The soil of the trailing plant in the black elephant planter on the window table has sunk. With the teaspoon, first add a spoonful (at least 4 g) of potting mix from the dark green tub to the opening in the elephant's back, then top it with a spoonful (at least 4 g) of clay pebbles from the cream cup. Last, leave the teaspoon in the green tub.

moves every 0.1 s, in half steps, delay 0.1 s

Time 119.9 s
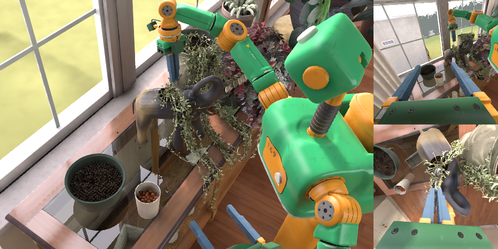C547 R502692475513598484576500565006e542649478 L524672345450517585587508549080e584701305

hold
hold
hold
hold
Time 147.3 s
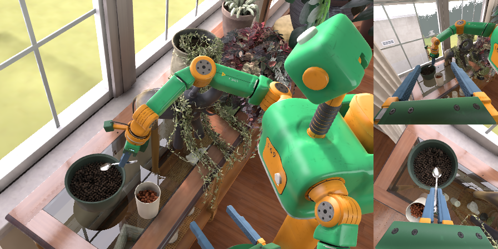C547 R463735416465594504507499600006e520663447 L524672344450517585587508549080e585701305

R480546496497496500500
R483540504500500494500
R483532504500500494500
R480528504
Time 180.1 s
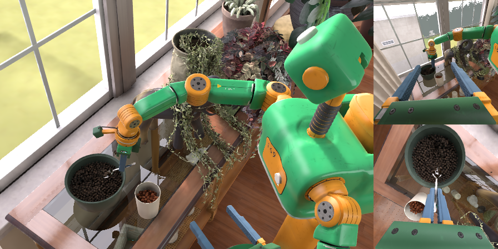C547 R464737418486599501505500600006e518670441 L524672344450517585587508549080e585701305

hold
hold
hold
R506498502501500511500
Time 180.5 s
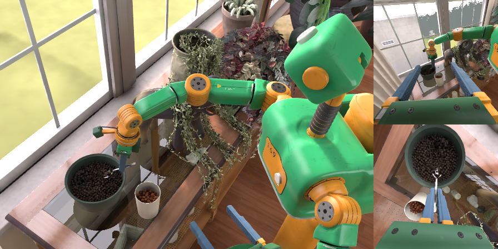C547 R464737418486599501505500600006e518670441 L524672344450517585587508549080e585701305

R510496501501500523500
R514494502500500530500e512468559
R516492503501500533500
R516492500501498535500
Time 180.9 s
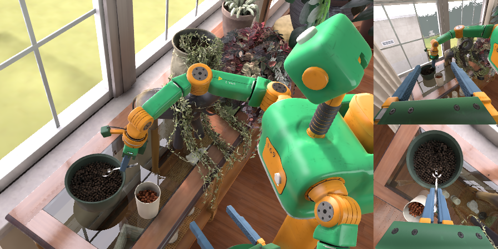C547 R466736418469595502506500600006e521664453 L524671344450517585587508549080e585701305

R514490499501498535500
R510484501501500533500
R509478502502504528500
R516472509503514524500
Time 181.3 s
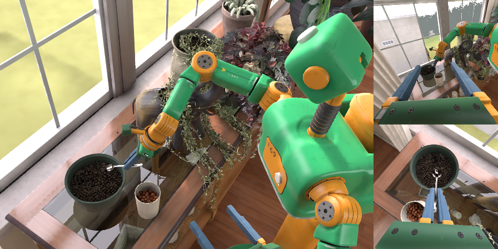C547 R467733418446584503505500600006e523662459 L524672344450517585587508549080e585701305

R524464516501524520500
R527464521502532515500
R527466524504536511500
R528470525505538507500
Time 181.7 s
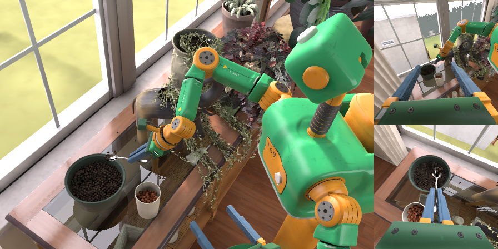C547 R472726422436575514523501597006e523660458 L524672345450517585587508549080e585701305

R527470527503540505500
R524472527503540505500
R524472527504540504500e495484469
R523474528504540501500
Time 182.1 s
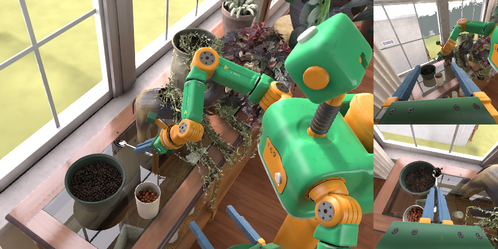C547 R477720427439572533548501588006e522657453 L524672344450517585587508549080e585701305

R523474528501540501500
R522474530501540501500
R519474530503540500500
R517474529501540499500
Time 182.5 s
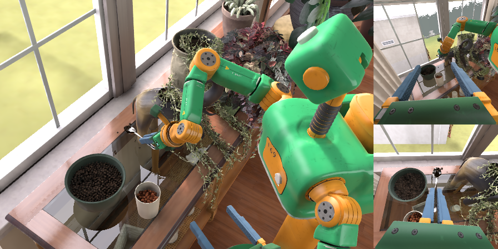C547 R481714432450571550571500571006e522655450 L524672344450517585587508549080e585701305

R516474530500540500500
R515476532500538500500e503482487
R513476533499538499500e506478487
R513476533497538500500
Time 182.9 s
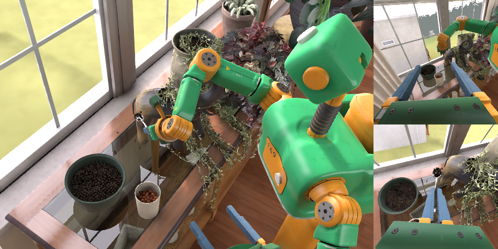C547 R484709438467571562588500548006e523652447 L524672344450517585587508549080e585701305

R512476535497540500500
R511478536499540499500
R509480538499538499500e502490491
R509480538499536501500e504488493
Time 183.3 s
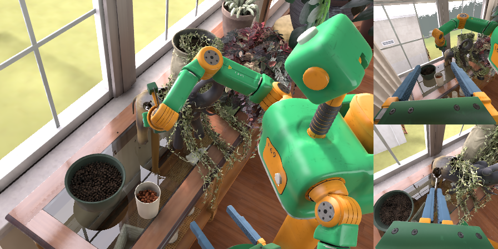C547 R486704445487574566598499521006e523651447 L524672344450517585587508549080e584701305

R509480538497538503500
R511484539496538502500
R508486539494538500500
R507490538494536500500
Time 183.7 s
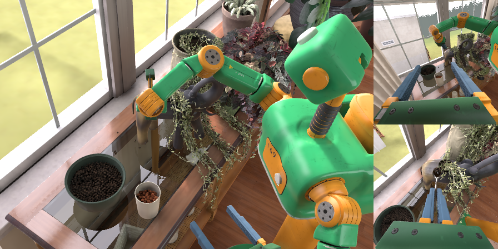C547 R487700454507576564599500490006e523651448 L524672344450517585587508549080e584701305

R507492538492536503500
R505494537488534505500
R505494534483532507500
R505496534478530510500
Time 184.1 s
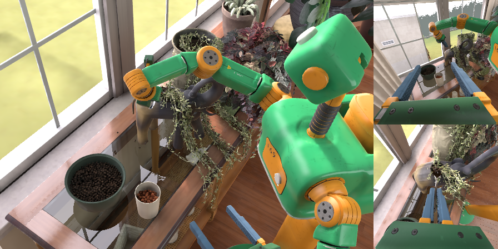C547 R488699460519581555595499467006e523652450 L524672344450517585587508549080e584701305

R506496532477526511500
R508496531477526514500
R509496529477524514500
R509498524481520513500
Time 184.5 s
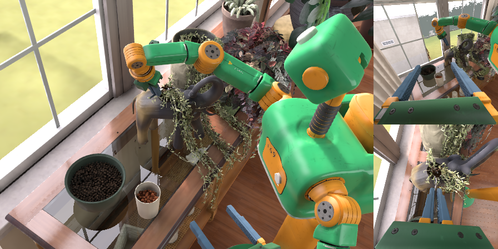C547 R488698466521591535586500449006e526651458 L524672345450517585587508549080e584701305

R508498518486514509500
R505498510492508506500
hold
hold
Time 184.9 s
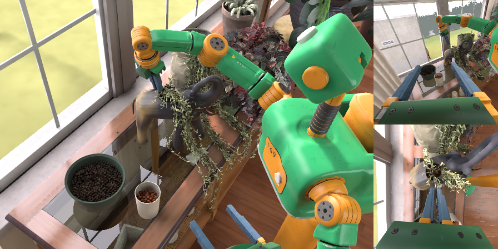C547 R489698470518595525581499442006e528651462 L524671345450517585587508549080e584701305

hold
hold
hold
R506500500
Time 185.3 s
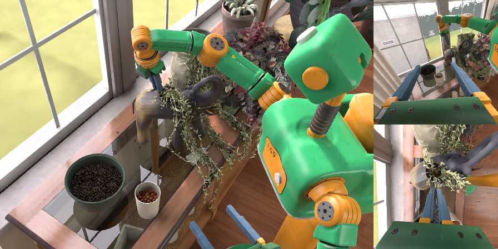C547 R489698470518595525581500442006e528651462 L524672345450517585587508549080e584701305

hold
hold
hold
hold
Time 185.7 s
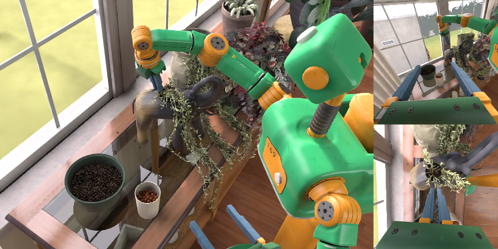C547 R489698470518595525581500442006e528651463 L524672345450517585587508549080e584701305

hold
hold
hold
hold
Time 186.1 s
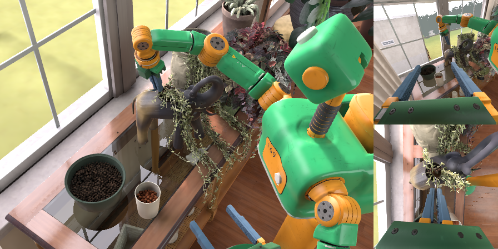C547 R489698470518595525581500442006e528651463 L524672345450517585587508549080e584701305

hold
hold
hold
hold
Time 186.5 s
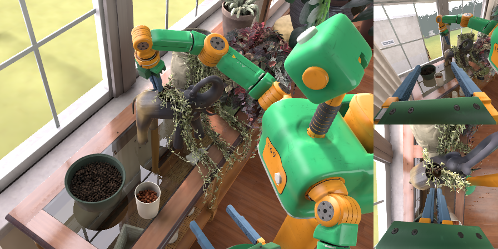C547 R489698470518595525581500442006e528651463 L524672345450517585587508549080e584701305

hold
hold
hold
hold
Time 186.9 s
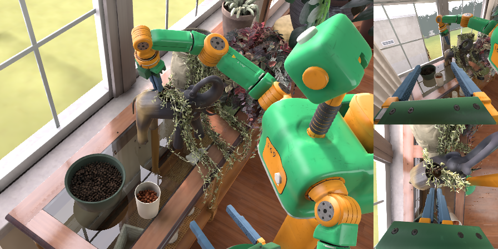C547 R489698470518595525581500442006e528651463 L524672345450517585587508549080e584701305

hold
hold
hold
hold
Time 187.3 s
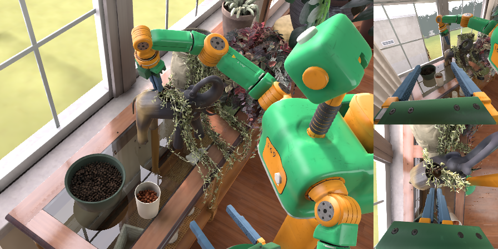C547 R489698470518595525581500442006e528651463 L524672345450517585587508549080e584701305

hold
hold
hold
hold
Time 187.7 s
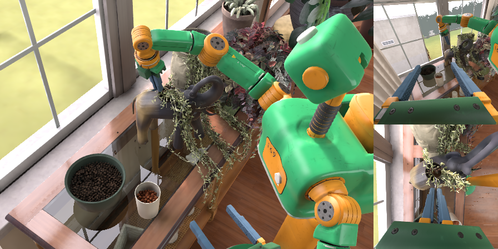C547 R489698470518595525581500442006e528651463 L524672345450517585587508549080e584701305

hold
hold
hold
hold
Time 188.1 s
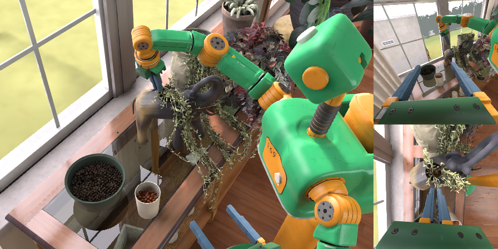C547 R489698470518595525581500442006e528651463 L524672345450517585587508549080e584701305

hold
hold
hold
hold
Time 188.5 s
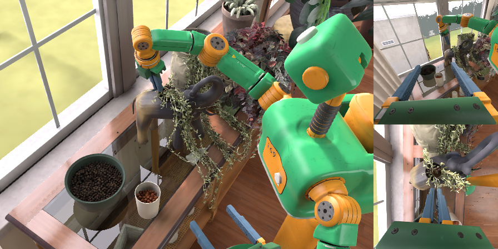C547 R489698470518595525581500442006e528651463 L524672345450517585587508549080e584701305

hold
hold
hold
hold
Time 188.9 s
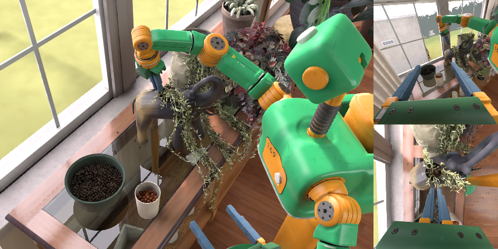C547 R489698470518595525581500442006e528651463 L524672345450517585587508549080e584701305

hold
hold
hold
hold
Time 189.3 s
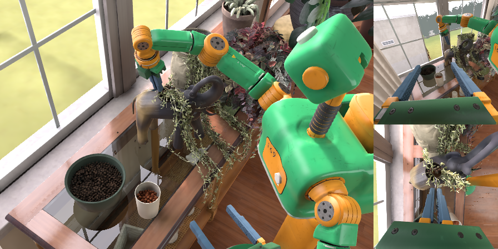C547 R489698470518595525581500442006e528651463 L524672345450517585587508549080e584701305

hold
hold
hold
hold
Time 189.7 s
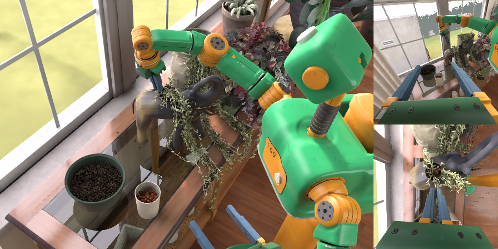C547 R489698470518595525581500442006e528651463 L524672345450517585587508549080e584701305

hold
hold
hold
hold
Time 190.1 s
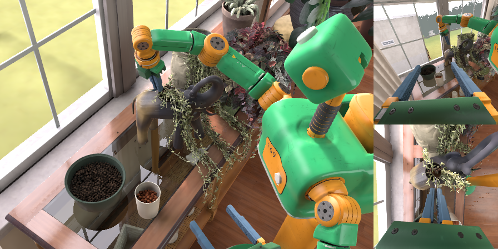C547 R489698470518595525581500442006e528651463 L524672345450517585587508549080e584701305

hold
hold
hold
hold
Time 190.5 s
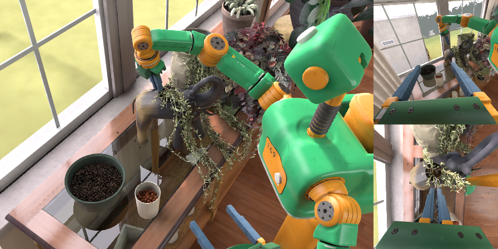C547 R489698470518595525581500442006e528651463 L524672345450517585587508549080e584701305

hold
hold
R504498501497500503500
R506498505493502507500
